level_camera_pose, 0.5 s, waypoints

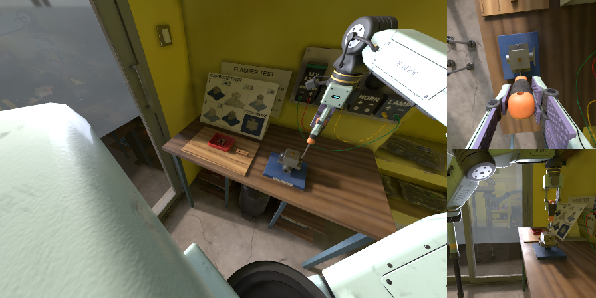R 319 293 415, -1 100 1, 55 0 83, 32. Base. Camera 1353, 0 69 72, 100 0 0
R580573354499600501555500583032 B500500500

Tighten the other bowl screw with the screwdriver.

R580574354500600501597500477022
